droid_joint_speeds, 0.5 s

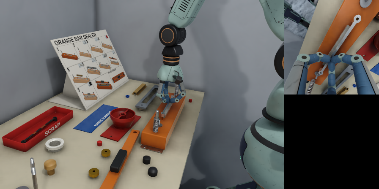R joints 4 18 129 2 27 -16, 329 -27 74, -6 1 -100, 98 16 -6, 2, tips 0 -12 132, 6 4 133, -6 4 132. Torso joints 212. Base. Camera 51 748 437, 42 -82 -38, -88 -48 7

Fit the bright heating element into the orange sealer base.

[0.00, 0.05, 0.00, 0.00, -0.05, 0.00, 1.00, 0.000, 0.000, 0.000, 0.000, 0.000, 0.000, 0.000, 0.000, 0.000, 0.000, 0.000, 0.000, 0.000]
